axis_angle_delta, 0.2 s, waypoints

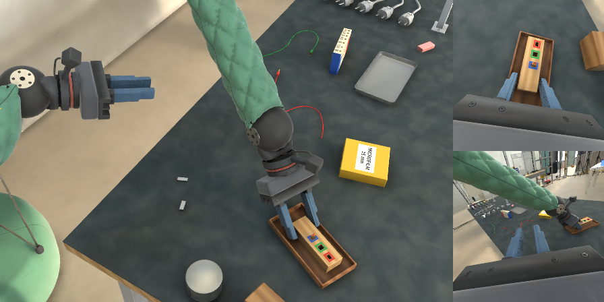R 709 179 241, 70 69 -20, 70 -71 0, 22. L 1049 173 22, 55 -34 -76, -52 -85 0, 46. Camera 1133 -367 811, -29 61 -74, 90 44 2

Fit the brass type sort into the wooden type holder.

right position: 0.0 0.0 0.0; rotation: -0.62 0.72 0.32 0.1
left position: -0.1 0.1 1.5
